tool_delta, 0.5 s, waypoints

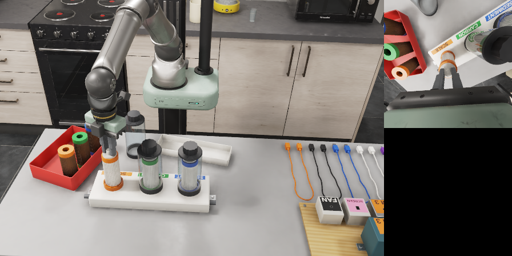R -227 728 877, 0 100 -1, 88 0 -48, 16. Base. Camera 911, 1 59 81, 100 -2 0

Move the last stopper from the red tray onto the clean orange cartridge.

R500500504500501500515 B500500500
